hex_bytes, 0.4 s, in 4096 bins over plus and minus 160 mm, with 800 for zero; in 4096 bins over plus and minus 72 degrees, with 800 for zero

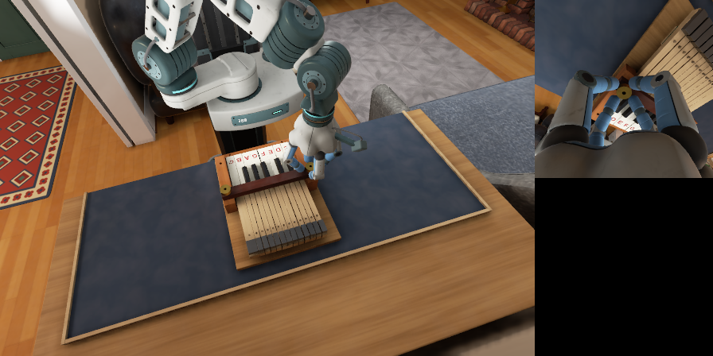R 77 515 380, 0 100 0, -99 0 -14, 30, tips 0 -24 156, 25 0 157, 0 25 157, -24 0 158. Base. Camera 621, -5 83 56, 100 6 0

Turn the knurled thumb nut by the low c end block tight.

7FF7FD7DD800800800C808007EC80C810800801800811809800800800800800800
